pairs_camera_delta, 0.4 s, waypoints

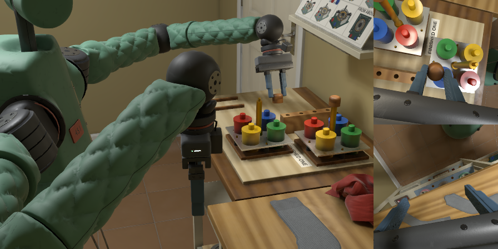R 18 114 887, 3 91 42, -1 -42 91, 110. L 288 -100 1591, 12 99 -2, -98 11 -14, 32. Base. Camera 1603, -4 -91 -42

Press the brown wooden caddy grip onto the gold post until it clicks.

R: position x=+1 y=+1 z=+0 rotation rx=+0.0 ry=+0.0 rz=-0.1 | L: position x=-57 y=-30 z=-47 rotation rx=+13.2 ry=+5.2 rz=+4.6 grip=-8 | base forward=+0 left=+0 turn_left=+0.0
